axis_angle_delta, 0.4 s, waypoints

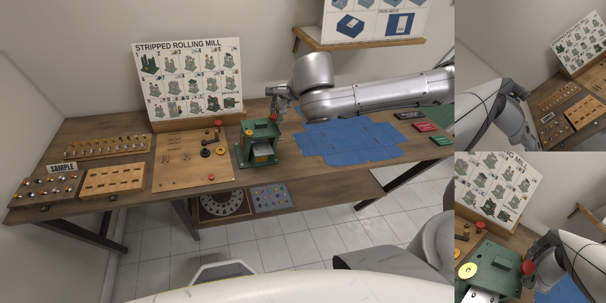R 571 -254 200, -1 0 -100, 98 -17 -1, 29, tips 15 27 134, 26 72 136, 6 72 135, -11 47 61. L 435 516 446, 0 0 -100, -100 0 0, 104, tips 9 10 133, 25 -112 135, 6 -113 135, -11 -113 131. Base. Head -9 51. Camera 129 -11 601, 61 -10 -78, -16 -99 0

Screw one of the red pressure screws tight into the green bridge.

right position: 0.0 -0.1 0.0; rotation: 0.00 0.00 1.00 48.9; gripper: 3.8; thumb: -0.1 -0.4 -0.1; index: 0.0 0.6 -0.1; middle: 0.0 0.6 -0.1; ring: 0.0 -0.1 0.3
left position: 0.0 0.0 0.0
base: 0.0 0.0 0.0
